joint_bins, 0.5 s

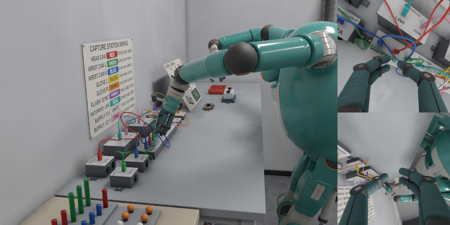R joints 67 91 -64 92 -33 77 16, 415 -308 1005, -12 74 -67, -97 7 25, 23, tips 0 -21 145, 12 19 147, -12 19 147. L joints 80 67 -78 100 -116 60 -3, 576 257 893, 45 -1 -89, 40 -89 21, 15, tips 0 17 145, 12 -15 146, -12 -15 146. Torso joints 474. Base. Camera 229 1506 1275, 23 -94 -24, -97 -23 -3

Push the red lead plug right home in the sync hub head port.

128 128 128 128 128 128 128 46 128 128 128 128 128 128 128 128 128 127 115 129 105 133 125 124 31 128 128 128 128 128 128 128 128 128 128 128 128 128
